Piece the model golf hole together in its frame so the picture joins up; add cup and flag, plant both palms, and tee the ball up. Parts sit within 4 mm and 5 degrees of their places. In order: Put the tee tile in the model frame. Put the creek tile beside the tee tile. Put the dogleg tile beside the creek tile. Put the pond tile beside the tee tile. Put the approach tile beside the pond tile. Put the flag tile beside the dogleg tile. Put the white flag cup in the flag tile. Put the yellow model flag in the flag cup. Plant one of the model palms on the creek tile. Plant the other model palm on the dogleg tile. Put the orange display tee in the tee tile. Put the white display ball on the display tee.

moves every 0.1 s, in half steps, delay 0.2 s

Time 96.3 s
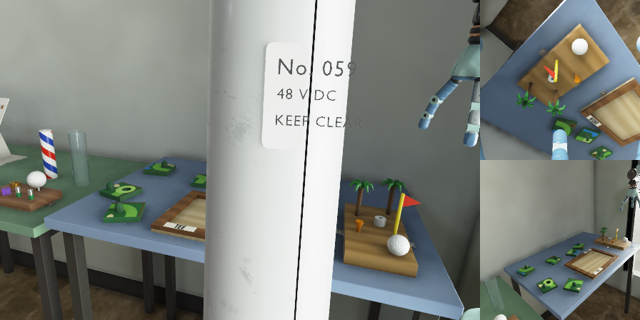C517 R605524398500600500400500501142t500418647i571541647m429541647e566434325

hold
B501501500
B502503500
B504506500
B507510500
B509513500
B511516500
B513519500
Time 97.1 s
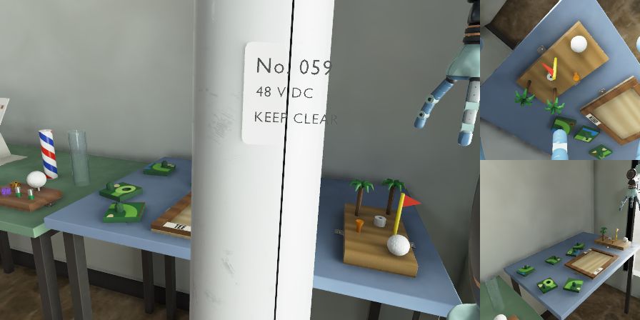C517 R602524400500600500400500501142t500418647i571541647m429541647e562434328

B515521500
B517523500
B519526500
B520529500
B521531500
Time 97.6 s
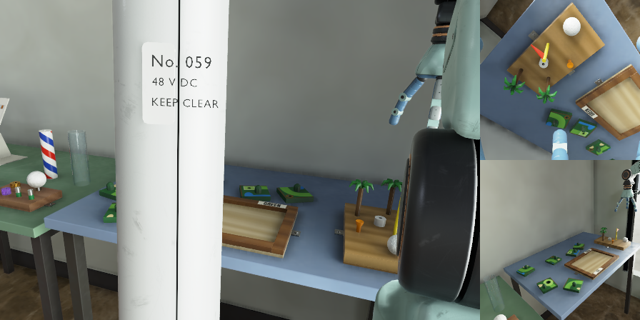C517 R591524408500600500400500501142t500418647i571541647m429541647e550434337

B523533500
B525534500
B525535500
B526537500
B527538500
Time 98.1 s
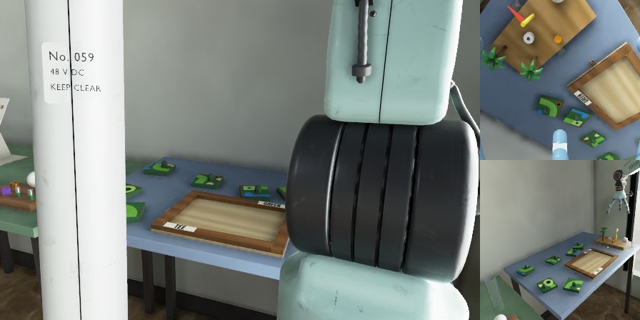C517 R573524421500600500400500501142t500418647i571541647m429541647e532434350

B527538500
B527539500
B527540500
B527539500
B528539500
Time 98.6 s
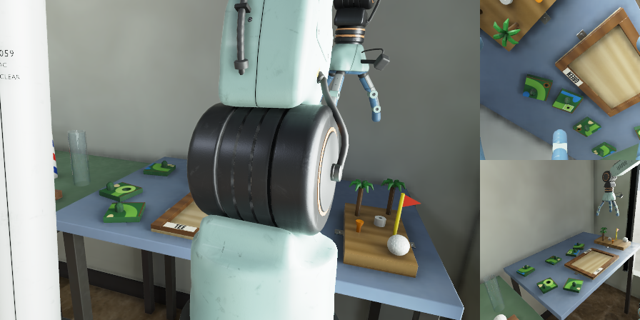C517 R552524436500600500400500501142t500418647i571541647m429541647e511434365

B527538500
B526537500
B526536500
B525535500
B523534500
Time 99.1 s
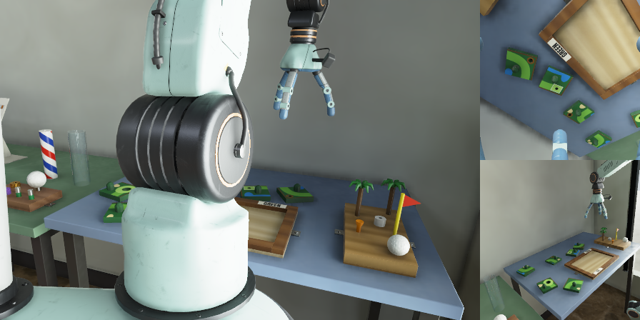C517 R529524452500600500400500501142t500418647i571541647m429541647e490434380

B522532500
B521529500
B519527500
B518525500
B516523500
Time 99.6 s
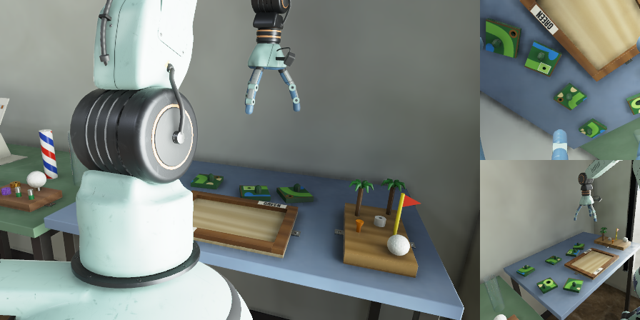C517 R514524464501600500400501501142t500418647i571541647m429541647e473434392

B514520500
B512517500
B510514500
B508511500
B505508500
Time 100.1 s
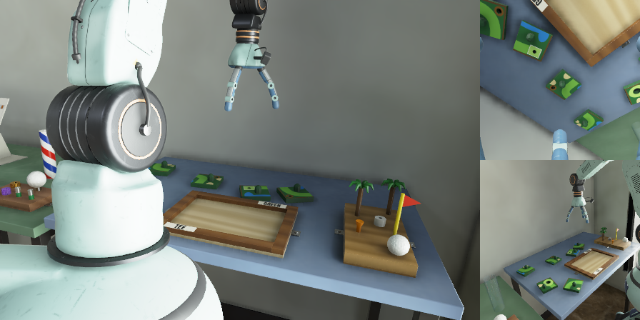C517 R503524472500600500400500501142t500418647i571541647m429541647e463434399

B503504500
hold
hold
hold
hold
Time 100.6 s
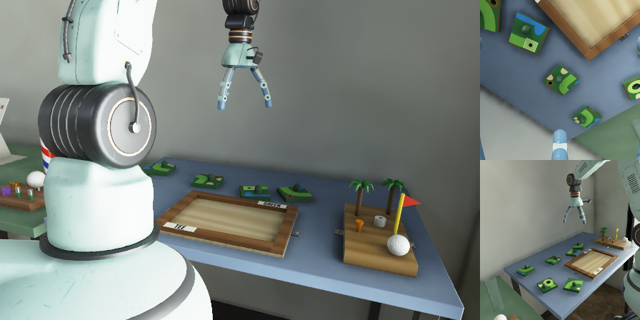C517 R500524474500600500400500501142t500418647i571541647m429541647e461434401

R501502502t500501500i499500500m501500500
R507516506500504500500t500512500i490494500m510494500
R515534511500508500500
R522556517500512500500t500510499i491495499m509495499
R529572523500514500500t500507499i491495499m509495499
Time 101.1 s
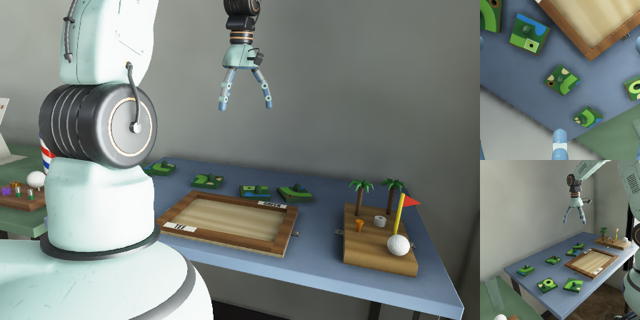C517 R501526474500600500400500503133t500425647i565537647m435537647e462435403

R532586526500516500500t500506500i490495500m510495500
R533592528500516500500t500505500i490494500m510494500
R532594526502516499500t500506500i489494500m511494500
R534596525501518497500t500507500i490494500m510494500
R531598524501516497500t500508500i490494500m510494500
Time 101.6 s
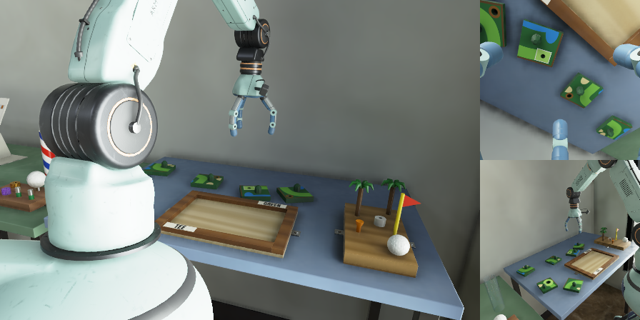C517 R509548481500600499401500517103t500437647i550529647m450529647e472445418

R528598521502516499500t500508500i490494500m510494500
R522590517502516499500t500509500i490494500m510494500
R516580513502516499500t500509500i490494500m510494500
R507566508500512500500t500511500i490494500m510494500
R503550503500508500500t500512500i496497500m504497500
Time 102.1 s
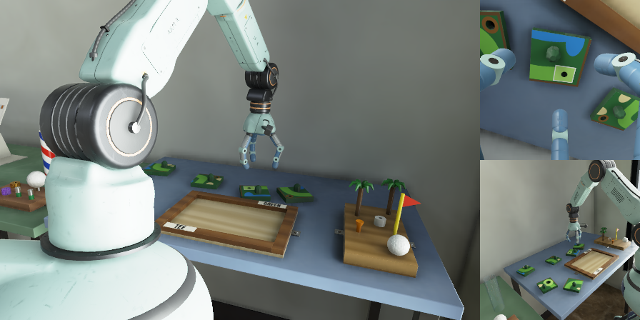C517 R517574487500600500405500532072t500449647i535520647m465520647e481459431

R503526501t500512500i496497500m504497500
R500508500t500512500m503499500
Rt500506499i489494497m511494497
Rt500504500i498500500m501499500
R500502500t500507498i492496497m508495497
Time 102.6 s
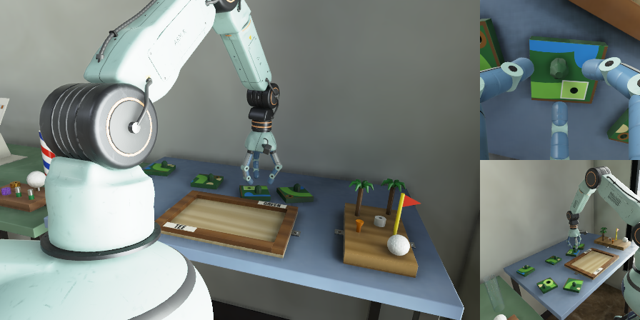C517 R517583488500600500407500537047t500467647i527515647m473515647e482463433

R502516499t500503500i498499501m502499501
R503530501501500497500t500503501
R501532502t500502501i499499502m501500502
R500528500500500500500t500504501i497498501m503499501
R500518500t500505500i496498500m504498500
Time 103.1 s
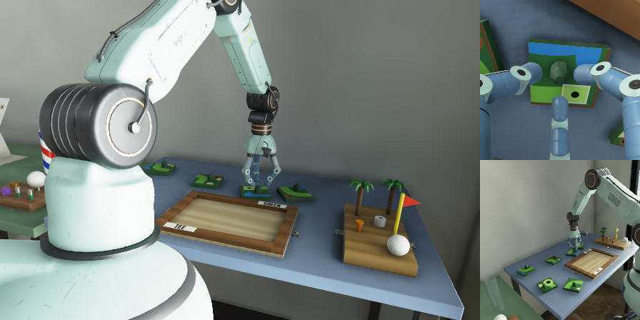C517 R518587488501600500407501537034t500473646i520512646m479512646e483465435

R500510500t500505500i495497500m505497500
Rt500505500i495497500m504497500
Rt500505500i496497500m504497500
Rt500505500i495497500m505497500
Rt500505500i499500500m501500500
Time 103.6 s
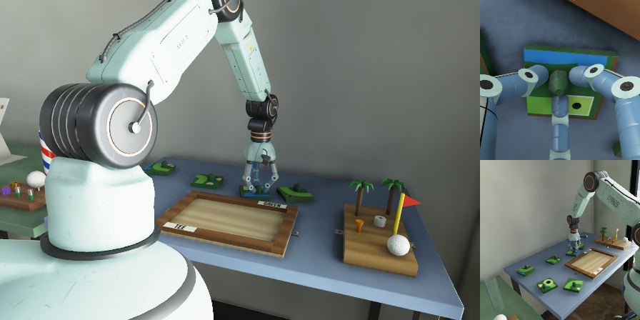C517 R518590488501600500407501537020t500481647i515508647m485509647e484467436

Rt500507497i491495495m509495495
Rt500517490i477487484m523487484
Rt500526483i467481472m533480472
Rt500527483i466480471m534480471
hold
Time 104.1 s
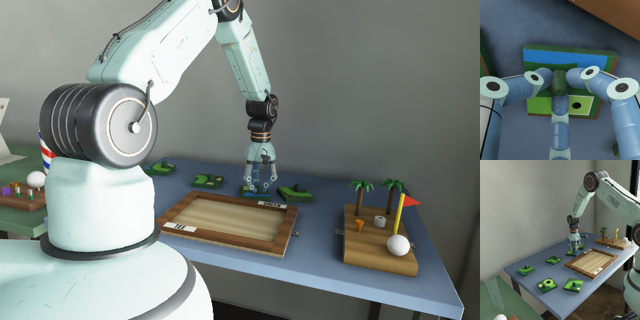C517 R518591488501600500407501537014t500485646i512507646m487508646e484467436

hold
R499482498500494500500
R495466493500486500500
R484460483500476500500
R474462472500468500500
R463468461500466500500
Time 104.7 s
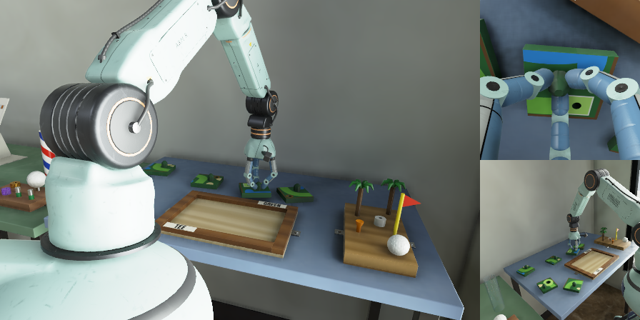C517 R516585486501600500404501527013t500485646i512507646m487508646e482462433

R456474453498466501500
R451480448498464501500
R451484446500462500500i474485477m526485477
R451488446500464500500m525487479
R450492445498464501500t500496504i503503505m497503505
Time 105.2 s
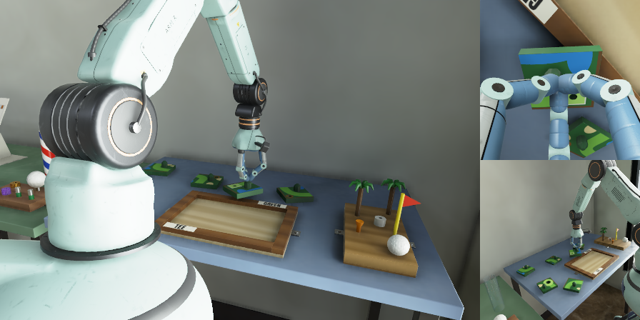C517 R506578475501600501400501497000t500492642i505502642m495502641e474450424

R450494445498464501500
R451496446498464501500t500498504i502502504m499502504
R451498446498464501500t500502501i498499501m503499501
R458500454500470500500t500504500i496498500m504498500
R478500477t500505500m504498500
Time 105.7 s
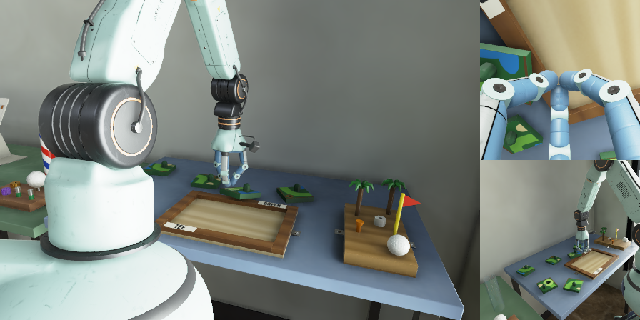C517 R492577460501600501407501463003t500489647i508504647m492504647e467442415

Rt500505500
R501502502498500501500t500504498i493497497m507496497
Rt500505497i492496496m508496496
R500500500
Rm507496496
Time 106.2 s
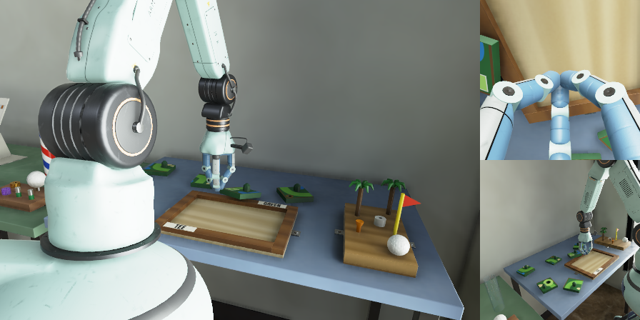C517 R488577456501600500411501454000t500492647i506504648m494504648e465441414

R505492507498502501500t500502499i496498498m504498497
R511478517494506502500t500491500i506504499m494504499
R526472537491512504500t500481500i517510499m483510499
R543476560489516504500t500480499i519511499m481511499
R557488579486518503500t500486500
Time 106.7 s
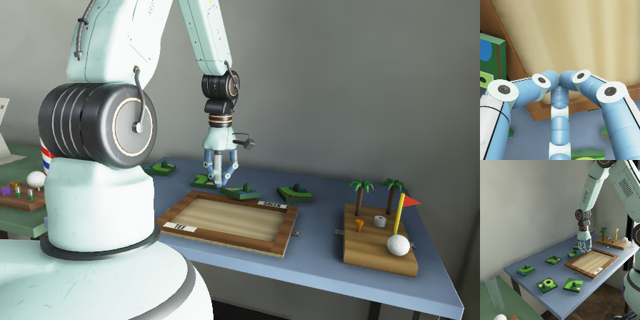C517 R492572461499600496408497460021t500479647i515509647m485509647e466442415

R563500589484520504500t500494500
R560514586484520504500
R554526576486518501500
R542536557489514500500
R524542533494510500500
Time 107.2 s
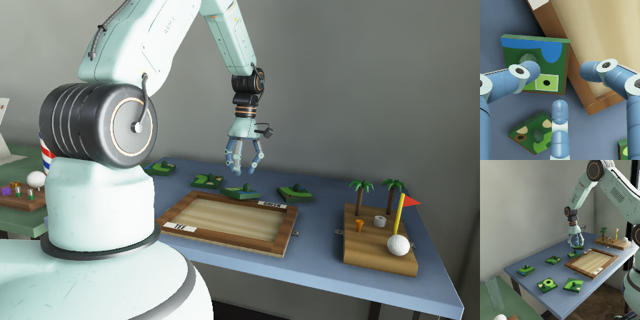C517 R506574481494598482403490476044t500470647i526515646m474515646e477459432

R510534515496506500500
hold
hold
hold
hold
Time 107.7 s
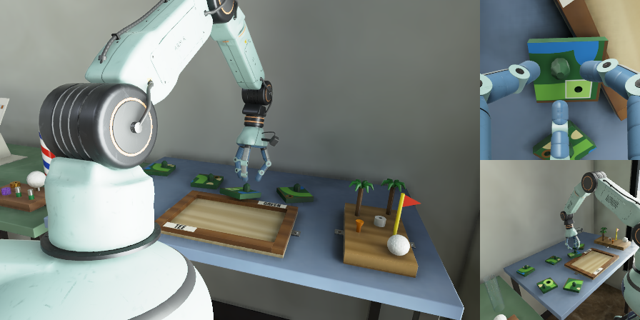C517 R509580485493597479402489481044t500470647i526515646m474515646e481467438

R499514498t500506499i496498500m504498500
R498526494
R497530493t500505500i496498500m504498500
R498526494t500504500i496498500m504498500
R499518496t500504500i496498500m504498500
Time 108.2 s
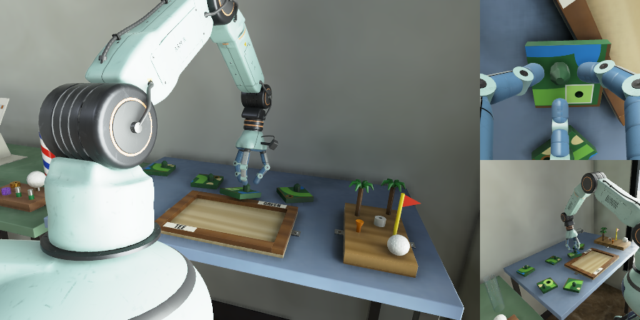C517 R509586484493597479402489481034t500476646i522513646m478513646e481469439

R499510498t500505500i496498500m504498500
Rt500504500i496498500m504498500
Rt500504500i496497500m504498500
Rt500504500i496497500m504497500
Rt500504500i496497500m504497500
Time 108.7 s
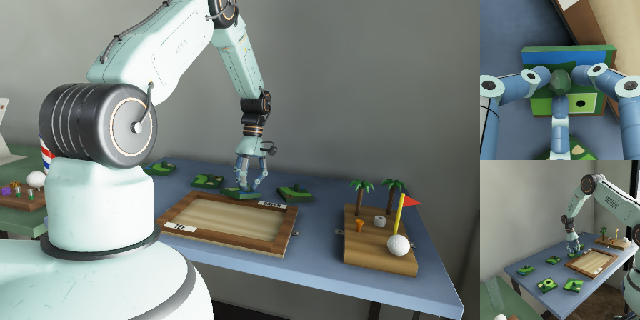C517 R509587484493598479402489481021t500482646i516510646m483510646e481470440

Rt500504500i496498500m504497500
Rt500505498i494496497m506496497
Rt500515491i480489487m520489487
Rt500525484i469482475m531483475
R500498500t500527482i467481472m533481472
R501482504t500526483
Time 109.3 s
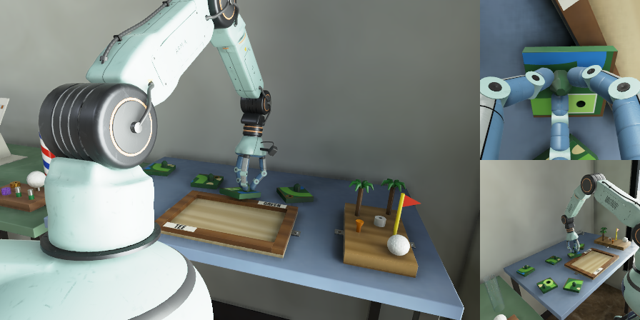C517 R509587484493598479402489481014t500486646i513508646m487508646e481470439

R503462507m532482474
R504438511503496501500
R500428506504490500500t500525484
R477442475507484502500
R450466438509480501500
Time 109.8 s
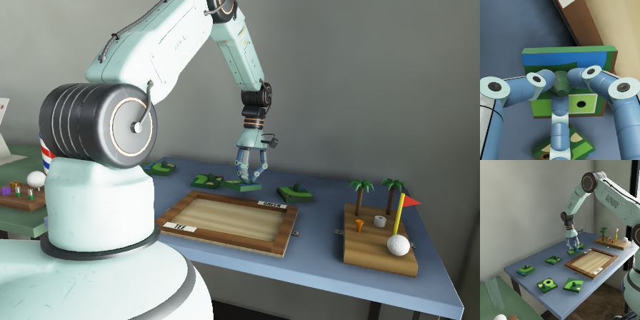C517 R509577486494598480403489479013t500487645i513508646m487508646e479464436

R438484419509476501500
R434494416509476501500
R436504416509476501500
R436508416509476501500
R437512417509478501500
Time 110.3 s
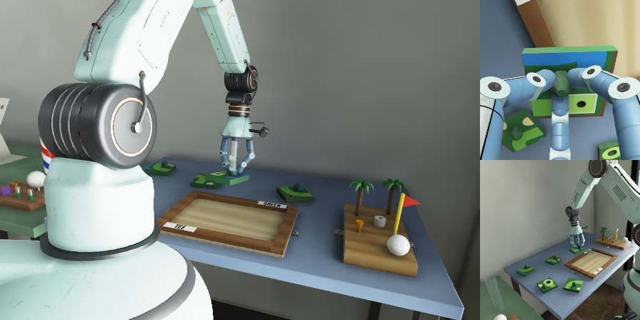C517 R495571468497599488409492459013t500487645i513508646m487508646e469446420

R439518421510478498500
R447528431510476498500
R457534442508478499500
R473538464506484500500
R487536484504490500500
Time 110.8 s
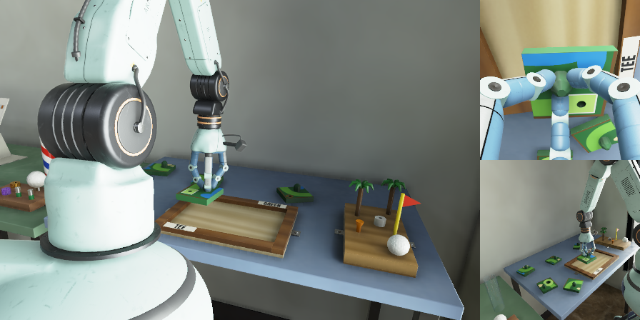C517 R479577447500600497421498439013t500487645i513508646m487508646e462439411

R495522493
hold
R500500500
hold
hold
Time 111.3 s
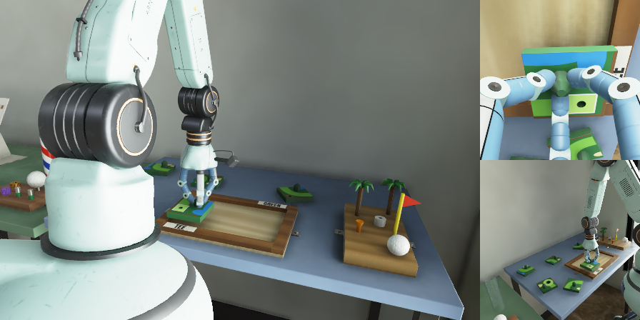C517 R477583444500600500425500434013t500487645i513508646m487508646e462440413

hold
R501506502496500501500
R501510504494500502500
R501512502
R500512500
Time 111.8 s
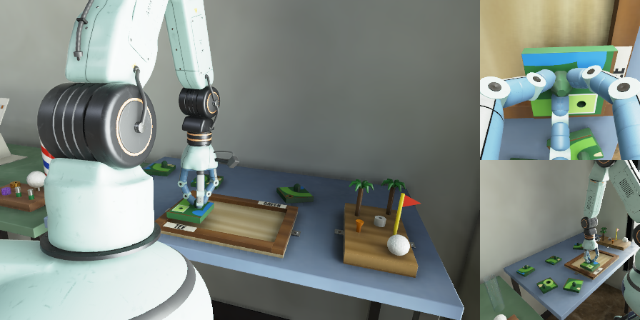C517 R477584444499600498425498434013t500487645i513508646m487508646e463442415

R497514499
R497514499
R497514499
R497512499
R498508501
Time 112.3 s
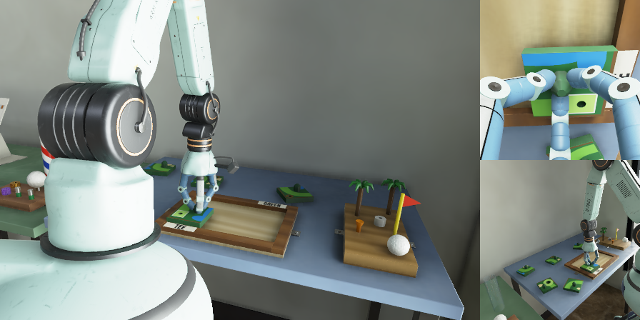C517 R476588444499600498425497434013t500487645i513508646m487508646e464444419

R500504500
R500502500
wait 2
Rt500513493i482489488m518490489
Rt500499500i499500500m501500500
Rt500498500i502501500m498501500
Rt500496500i503502500m497502500
R500500500t500490500i508505500m491505500
R500496500t500485501i512507500m488507500
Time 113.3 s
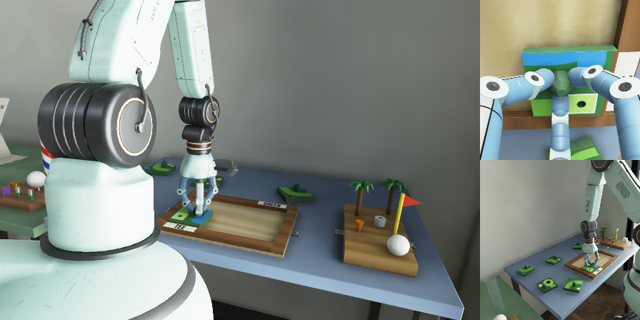C517 R476589444499600498425498434018t500484646i515509646m485509646e464445420

R500480500t500489501i509505501m491505501
R505466502i505502500
R526458518500504500500
R551460536500508500500
R571468549500508500500
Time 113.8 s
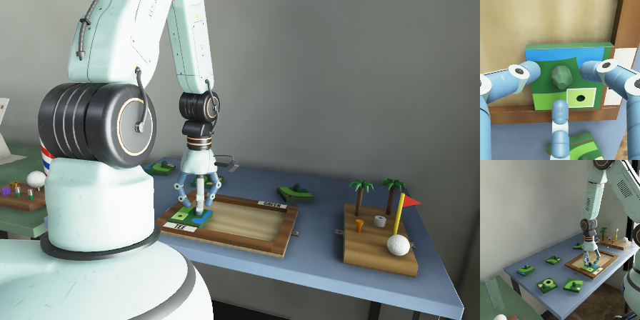C517 R477584444499600498424498434044t500470646i526515647m474515647e463441415

R580478556500508500500
R586484559500508500500
R586488560501508497500
R586492560501508497500
R586496560502508499500
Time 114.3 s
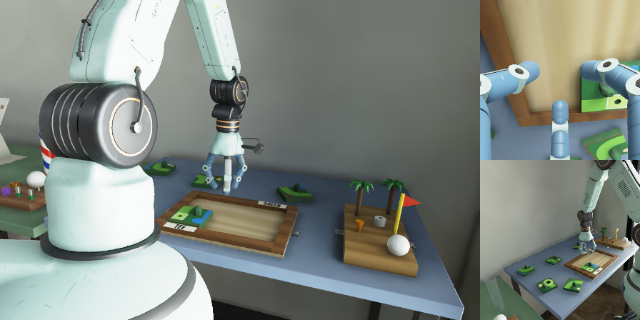C517 R500576460499600498419498441044t500470647i526515646m474515647e472445418

R586498560502508499500
R586500560501508497500
R586502559501508497500
R586504560501508497500
R586508560503508497500
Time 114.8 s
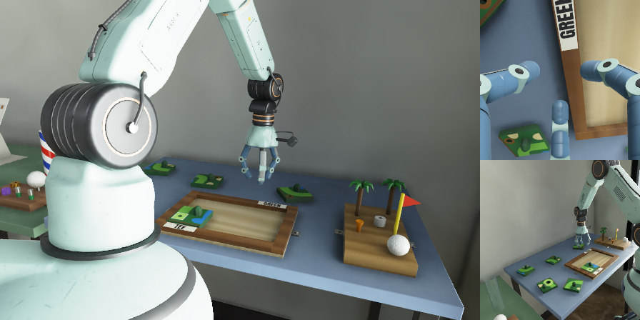C517 R521576475499600498415498447044t500470647i526515646m474515647e484456426

R584510559504508499500
R577514553502508499500
R568520546501506497500
R547526533501504497500
R528530521502504499500
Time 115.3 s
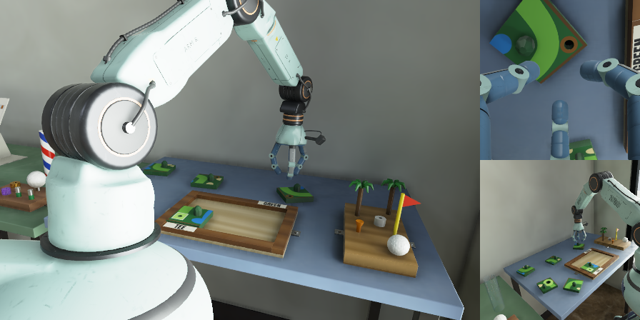C517 R544578491500600499411499454044t500470647i526515646m474515647e496474434

R512520508
hold
R500500500
hold
R500502500t500505500i496498500m505497500
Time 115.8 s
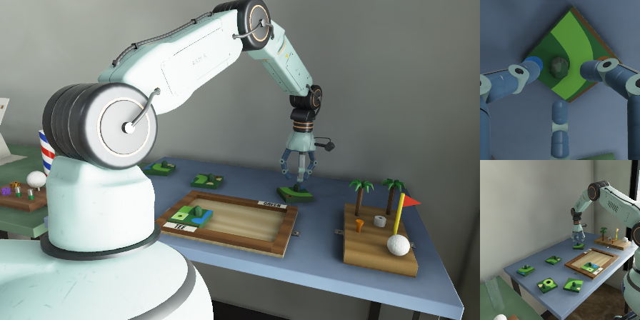C517 R549583494500600500410500455044t500470647i526515646m474515647e499480436

R501514502
R501526502t500505500m505497500
R501530502t500505500i496498500m505497500
R502526499501500497500t500505500i496498500m505497500
R502518499t500505500m505497500
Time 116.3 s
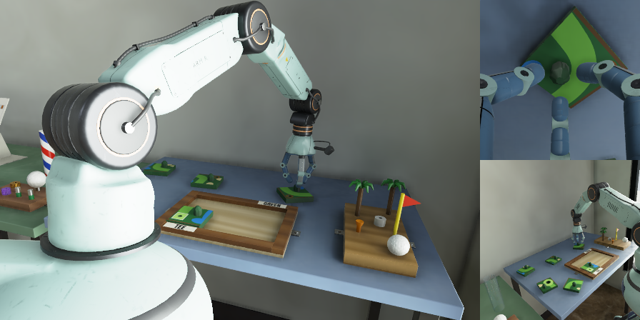C517 R549588495500600500411500455033t500476647i522513646m480512647e500483437

R500510500t500505500i496498500m505497499
Rt500505500i496498500m505497499
Rt500505500i496498500m505497500
Rt500505500i496498500
Rt500499500i496498500m499500500
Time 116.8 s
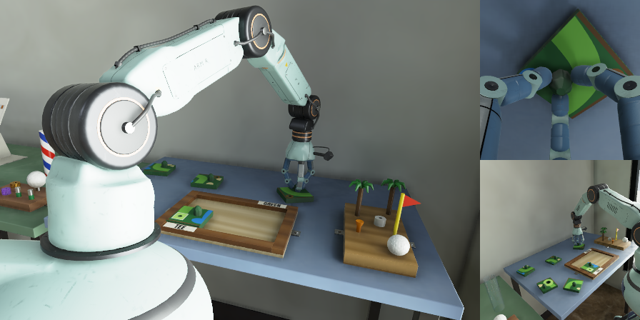C517 R550590495501600500411501455019t500483647i517510646m486508647e500484438

Rt500510495i487492493m513492492
Rt500521488i475485483m526485481
Rt500523486i474485481m528484479
Rt500520488i477486483m525486482
R500496500i477486484
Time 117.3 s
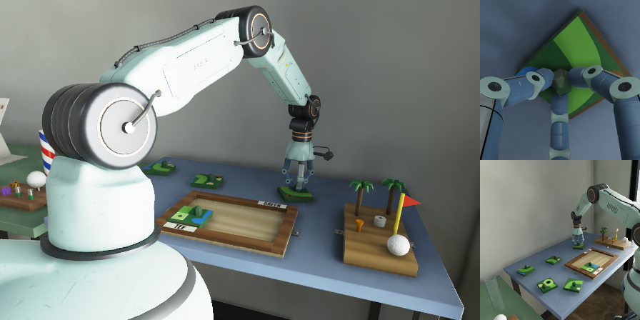C517 R550590495501600500411501455014t500486646i514508646m488507646e500484438

R497484499500506500500
R492470497500516500500
R484468493500526500500
R476472488501532502500
R468478485499536503500
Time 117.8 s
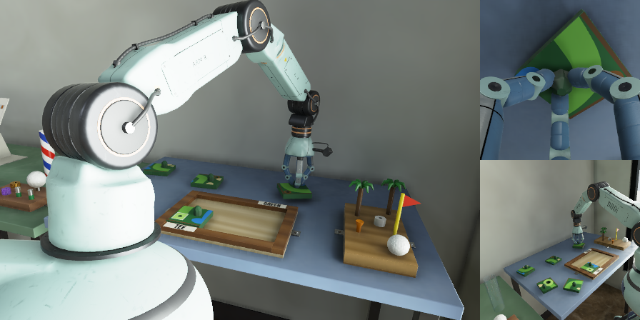C517 R548585494501600500406501466014t500486646i514509646m488507646e498479436

R462480481498536501500t500520488i475485482m526485481
R457482478500536500500t500523486i472483479m529484477
R455484479500536500500t500525484i470482475m532482474
R454488477498536501500t500526483i468481474m533481472
R454490475498536501500t500524485i471482477m531483475
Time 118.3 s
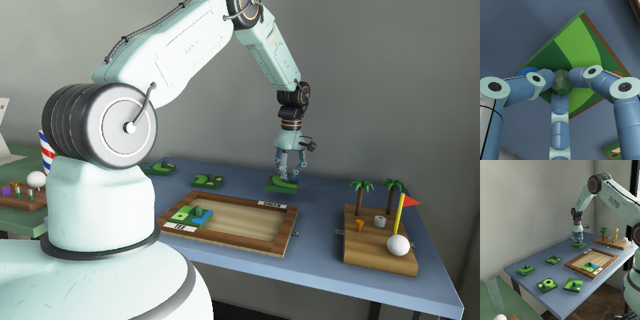C517 R536580488501600500400501503013t500486646i514509646m488507646e492468433

R452490476498536501500t500520488i476485482m526485481
R452492476498538501500t500519489i477485483m525486482
R453494478500538500500t500520489i475485482m526485481
R453494478500536500500t500519489i476485483m525486482
R452494476500536500500t500519490i477486484m525486483
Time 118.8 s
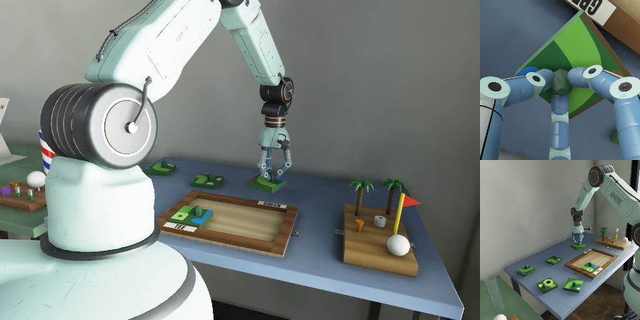C517 R524578482501600500406501534014t500486646i514509646m488507646e484459429

R452496476498536501500
R453496478499536503500
R453498478501536502500t500520488i475485482m526486481
R454498475500536500500t500520489i476485483m525486482
R452498476498536501500t500519490i477486484
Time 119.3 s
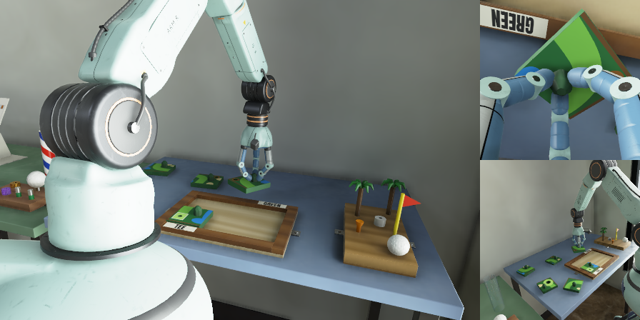C517 R511577476501600500423501564014t500486646i514508646m488507646e477453425

R452500476498538501500
R453502478500536500500t500520488i475485482m526486481
R454502477500536500500t500523486i472483479m529484478
R452502476500538500500t500519489i477486484m525487483
R454502477500536500500t500522487i474484480m528485479
